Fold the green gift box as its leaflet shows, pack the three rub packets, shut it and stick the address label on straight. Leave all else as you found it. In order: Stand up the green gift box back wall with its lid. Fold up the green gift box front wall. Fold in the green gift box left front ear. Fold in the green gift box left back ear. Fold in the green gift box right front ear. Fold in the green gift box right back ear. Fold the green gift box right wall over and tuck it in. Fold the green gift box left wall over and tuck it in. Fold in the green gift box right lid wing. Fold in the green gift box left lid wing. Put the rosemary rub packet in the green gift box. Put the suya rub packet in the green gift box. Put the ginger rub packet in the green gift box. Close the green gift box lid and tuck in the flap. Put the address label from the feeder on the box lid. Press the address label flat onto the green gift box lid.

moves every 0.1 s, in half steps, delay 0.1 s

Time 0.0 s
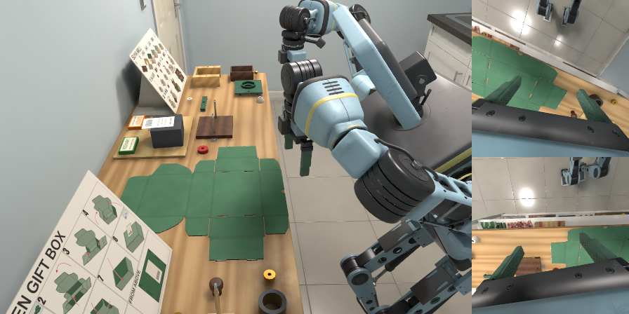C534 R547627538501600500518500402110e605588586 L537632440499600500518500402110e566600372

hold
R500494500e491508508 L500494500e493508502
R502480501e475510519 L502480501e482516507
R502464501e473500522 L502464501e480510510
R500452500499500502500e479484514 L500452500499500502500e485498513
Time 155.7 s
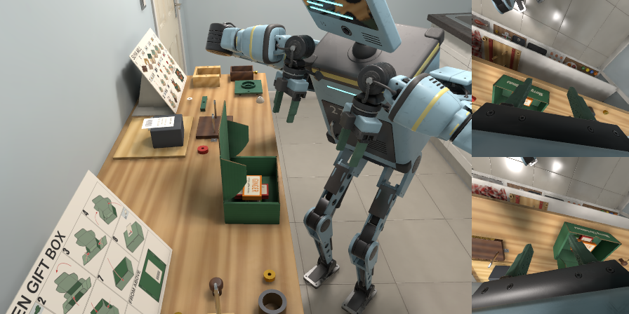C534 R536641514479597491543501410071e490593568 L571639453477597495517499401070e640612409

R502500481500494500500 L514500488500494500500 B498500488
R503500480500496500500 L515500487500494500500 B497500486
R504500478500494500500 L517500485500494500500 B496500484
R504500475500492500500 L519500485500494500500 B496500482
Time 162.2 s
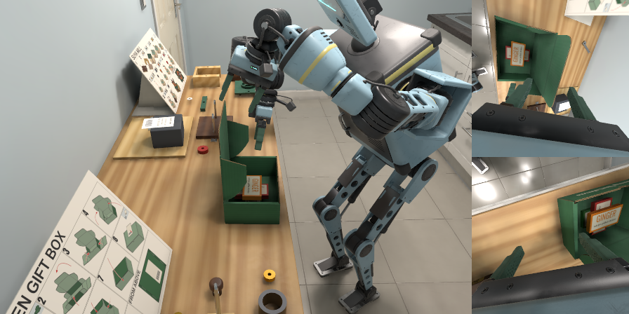C534 R517664511482595476496475403110e508614598 L500606468457590504410457506070e580598435

R499526502 L459572504
R500522500 L466558504500500503481
R501518498 L478532503499500507500
R502516501503502500500 L484516501500500513470
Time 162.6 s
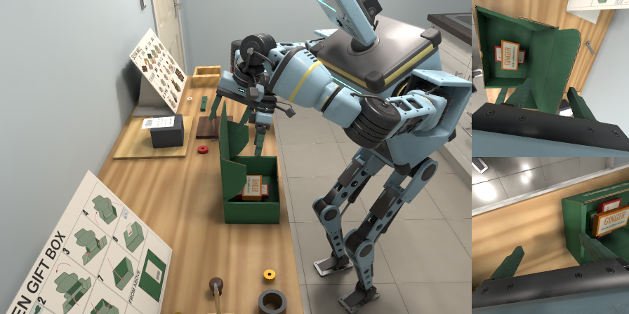C534 R516670511482595475496474403110e508617598 L492620469457590503410457506064e577605435

L487512500501500516500
L497512498501500521481
L507512498502500527500
L512512497503500532492
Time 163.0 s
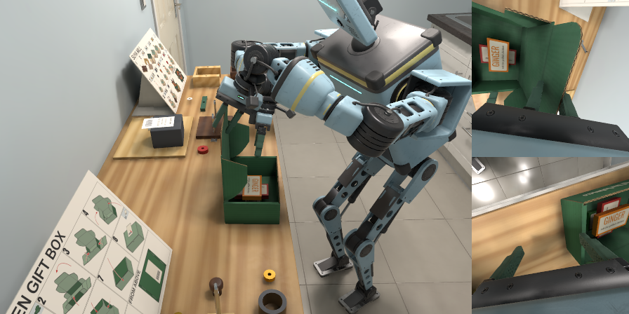C534 R517670511481595474495473404110e508617599 L490623469447584503416446506022e580609432

L510514497503500535500
L505514496503500535500
L500512497503500535500e540532468
L497510498502500537500
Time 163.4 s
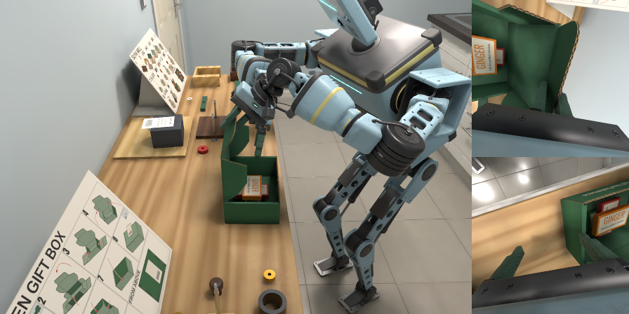C534 R517670511481595474495473404110e508617599 L492624469427568505432427504015e589617423

L497510498502500537500
L497510498503500535497
L496508499503500535496
L496506499502500537493
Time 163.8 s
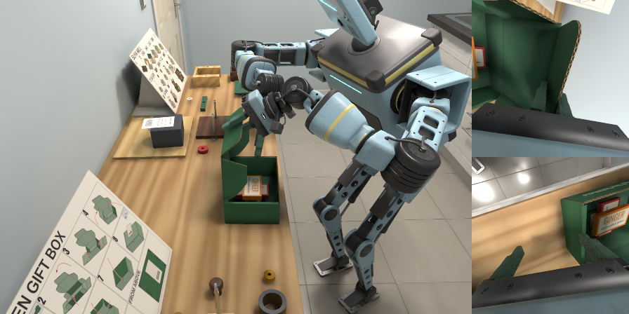C534 R517670511481595474495472404110e508617599 L493625469411546506454411503014e596624417

L496506499501500534500
L496498499501500521509
L496498499501500508500
hold
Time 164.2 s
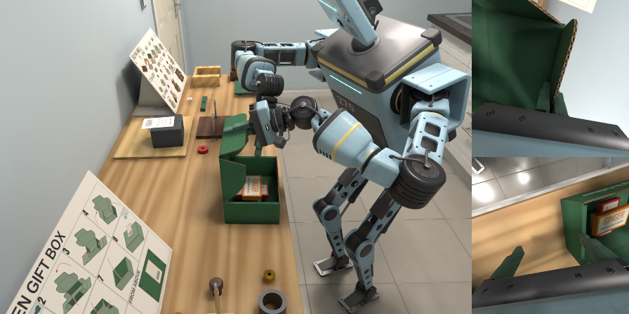C534 R517670511481595474495472404110e508617599 L492626469403526506475403501012e600633416

hold
R498500499500500500500 L498502499
hold
hold
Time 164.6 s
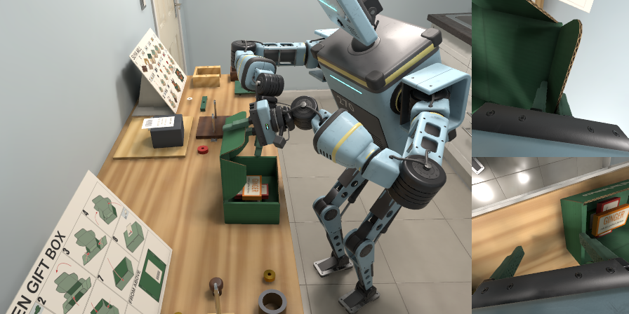C534 R517670511481594473494472404110e508618600 L492625469403525506475403501014e601633416

hold
hold
R502510501506498499500 L517484498501500493540
R503516502508498499500 L535466497498500486540
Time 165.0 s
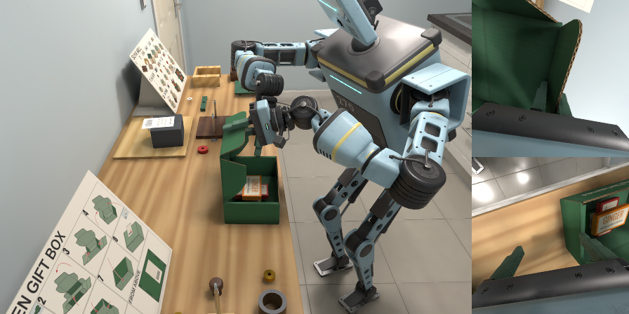C534 R516670511481595473494472404110e508617599 L492625469403525506475403501014e601633416

L541452496498500483540
R503518502 L538458497499500482532
L531470496500502474500
L522478497499502466508
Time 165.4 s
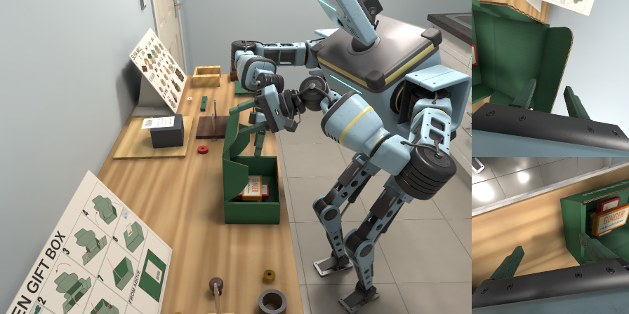C534 R516670510481595474495473404110e508617599 L500617469407537506463407502063e603624414

L508476499497500462500
L496472499497500462505
L490472500498500460500
L487472500499500462504
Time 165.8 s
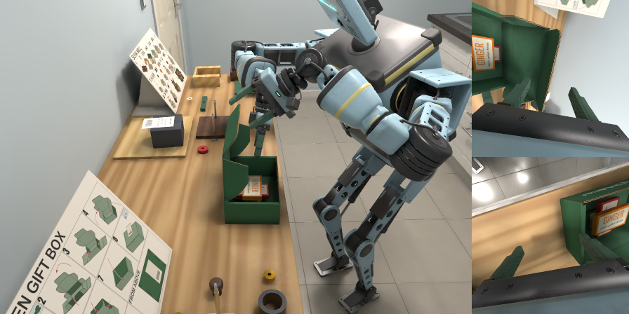C534 R516670510481594473495472404110e508618599 L503611468420560505440420504076e597613418

L480478502498500463500
L472486501497500462504
L460494502497500465500
L452498503497500468500
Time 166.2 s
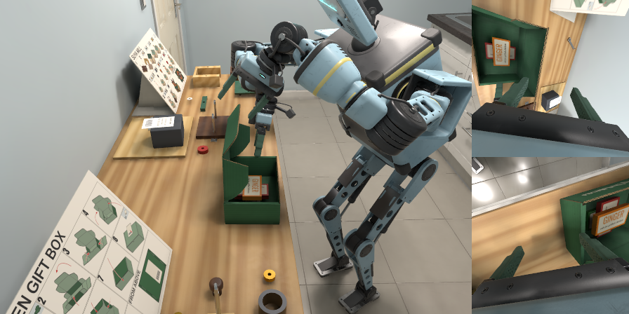C534 R516670510481594473495472404110e508618599 L499607469442581505419442506084e585602428

L464500500499498479500
L486500499499498492500
hold
hold
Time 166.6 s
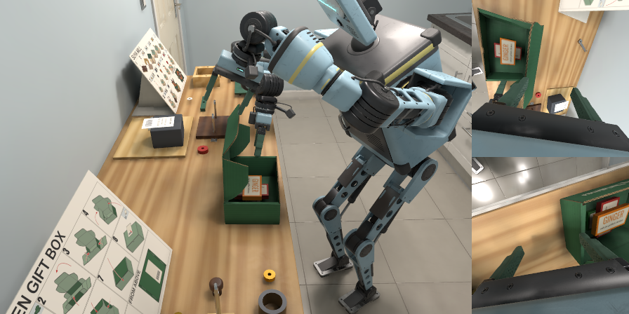C534 R516670510481594473495472404110e508618599 L492606470456590503410456506084e576597440

hold
hold
hold
L497502498
hold
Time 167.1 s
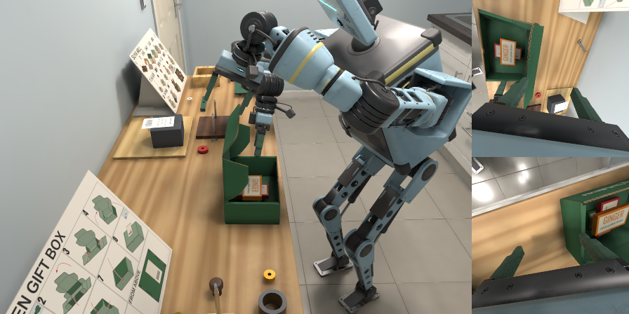C534 R516670510481594473495472404110e508618599 L492606469456590503410456506084e576597440

hold
hold
L526508495501500498486e517500478
R500516503 L549518492500500497500
L531532493
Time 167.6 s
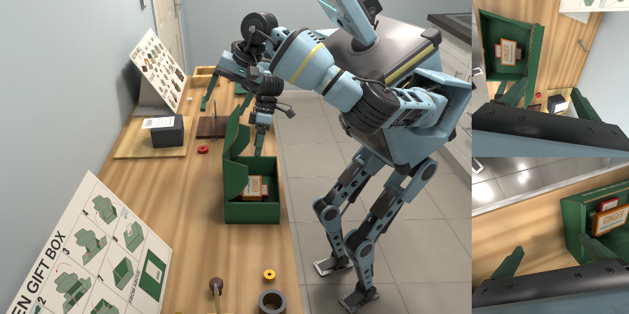C534 R516670510481594473495472404110e508618599 L494607469456590503410456506083e578597438

L497546498
L479552501
L476550502500500500490
L474540500501500506500
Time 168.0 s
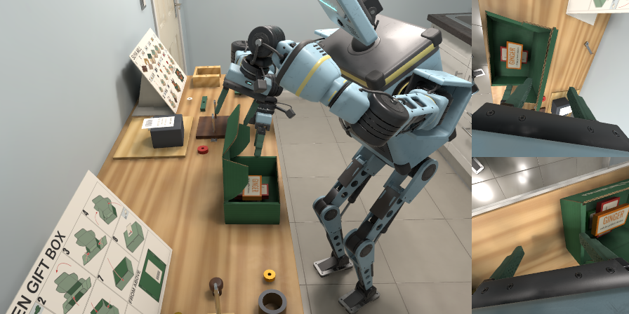C534 R516670510481595473495472404110e508618599 L496616469457590503410457506070e580602434

L474530500501500511480
L483522499502500517500
L493514499502500524479
L497510498501500531500
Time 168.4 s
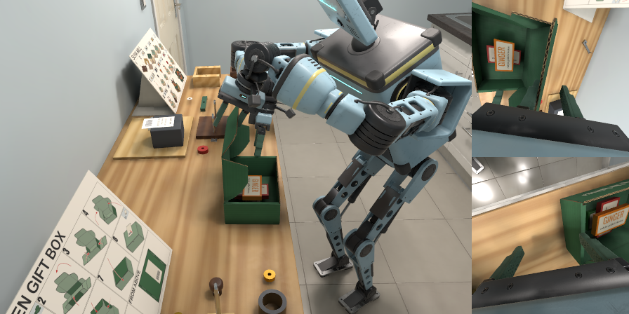C534 R516670510481595473495472404110e508618599 L491623469450587504414450506040e580608432

L498510499503500535491e543530457
L500512500503500538500
L500508500503500538497
L498508499502500537500
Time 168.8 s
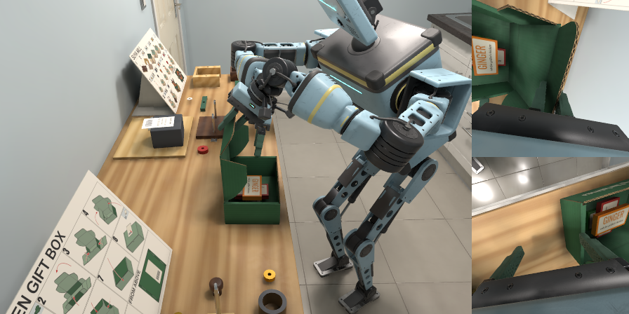C534 R516670510481595473495472404110e508618599 L491625469429570505430429504017e588615423

L497506498503500538497
L494508498503500538500
L491506498502500540500
L490508500501500538500
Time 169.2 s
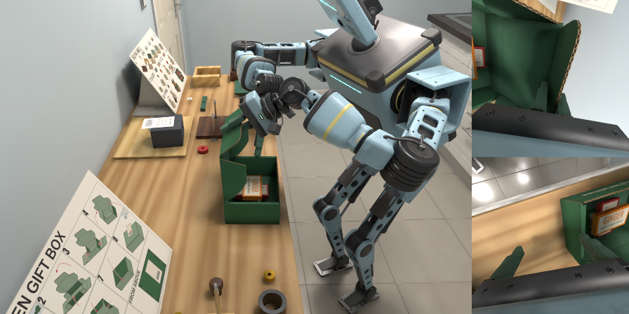C534 R516670510481595473495472404110e508618599 L491626469412547506453412503012e596624418

L490508500502500537500
L490508500503500538500
L488510499502500540500
L486510499502500540500
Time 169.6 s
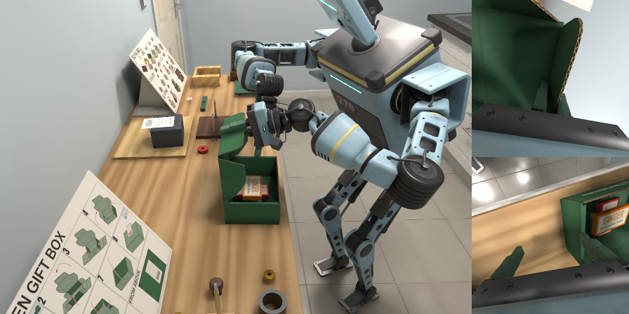C534 R516670510481595473495472404110e508618599 L490626469402519507481402501012e600635416

L486512499503498538500
L484512501503498538500
L487512500503500532516
L502498497501500506500
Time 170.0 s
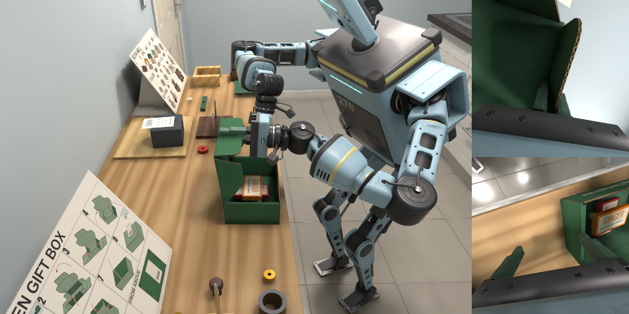C534 R516670510481595473495472404110e508618599 L488627469401489506510401499012e602653420

L519480495498498476526
L528468494498498463500
L528472494498500460511
L526474495498500460500
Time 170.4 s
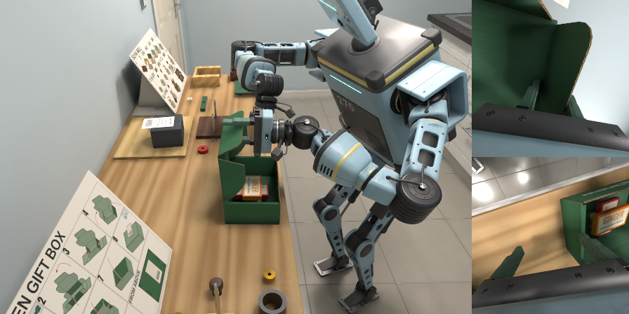C534 R516670510481595473495472404110e508618599 L492623469400499506501400500041e603645417

L528476496498500460508
L532480497498500460500e506422489
L535482497498500460506
L528482496498500460500
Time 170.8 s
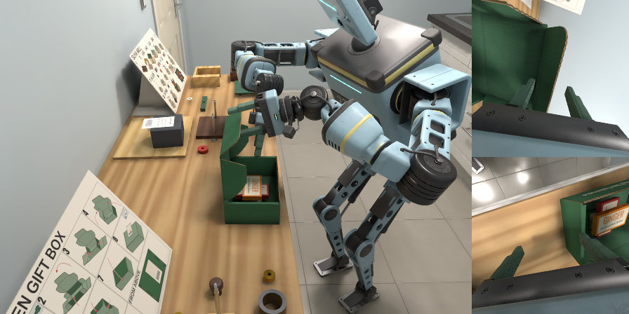C534 R516670510481595473495472404110e508618599 L499618468404528506472404502061e604626414

L520484498499502462505
L507478501499502462500
L497474500498500460504
L492472501497500462500
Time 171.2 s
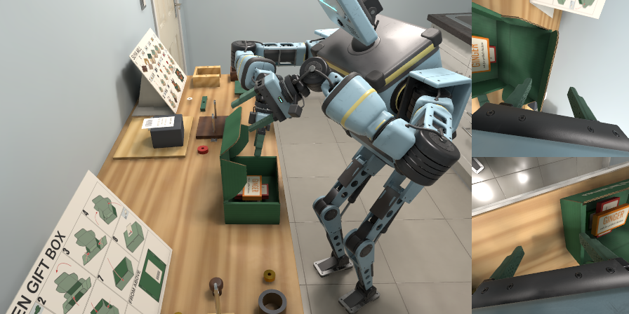C534 R516670510481595474495472404110e508618599 L503613468416554506446416503072e601614416

L487474500498500463504
L480480500498500463500
L470486502497500462505
L458492503498500463500
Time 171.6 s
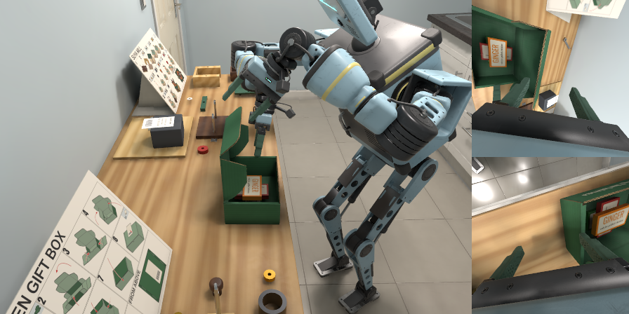C534 R516670510481595474495472404110e508618599 L501607468435576504424435505080e590604424

L450498502499500466500
L464502500499498479500
hold
L498500496500498500500
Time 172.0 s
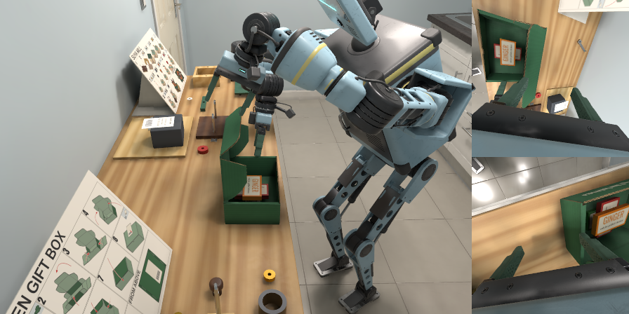C534 R516670510481595473495472404110e508618599 L492607469456590503411456506085e577596439

hold
hold
L483516499499500489500
L468534498497500478500
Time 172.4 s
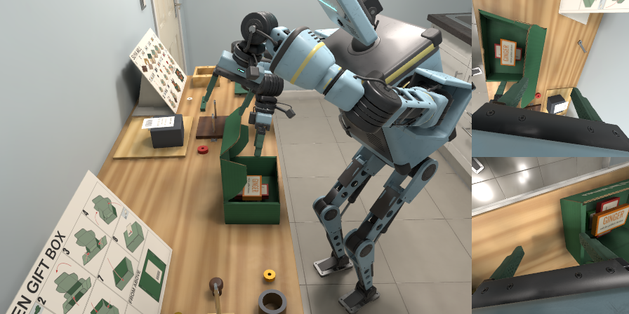C534 R516670510481595473495472404110e508618599 L492606469456590503410456505085e577596439

L462542503498500473500
L469538501500500474500
L496532499498500483500
L522528497498500493500
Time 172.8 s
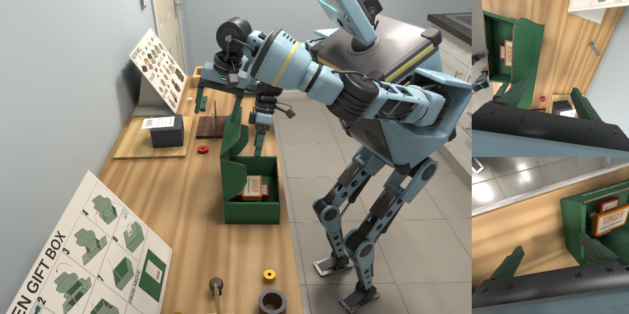C534 R516670510481595473495472404110e508618599 L485614469473596502404473506085e568595454

L538522494500500497500e525514448
L541520493
L539520495
L538522497
